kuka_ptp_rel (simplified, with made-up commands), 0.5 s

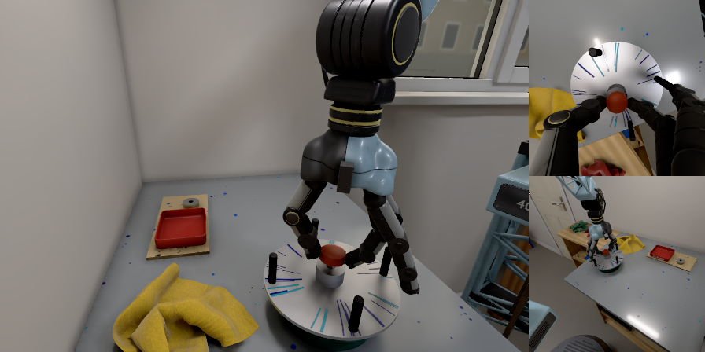R joints 54 28 47 121 -30 43 -121, 577 -146 112, 0 0 -100, -67 74 0, 32, tips 0 -29 176, 30 95 176, 0 26 178, -30 98 175. Torso joints 491. Camera 836 86 361, -47 -79 -38, -87 50 3

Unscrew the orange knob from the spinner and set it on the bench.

PTP_REL {A1 0.80, A2 -0.09, A3 0.87, A4 -0.19, A5 0.28, A6 0.55, A7 -2.34}
GRIP(16.8)
